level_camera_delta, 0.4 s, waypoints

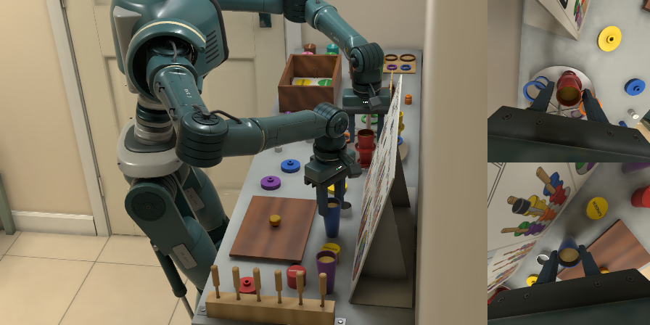R 116 931 1344, 0 100 1, -75 1 -67, 39. L 227 923 1615, -1 100 0, -99 -1 15, 54. Base. Camera 1009, -4 52 86, 100 8 0

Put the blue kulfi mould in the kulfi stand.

R506400512500500500462 L494383512500495500500 B500500500
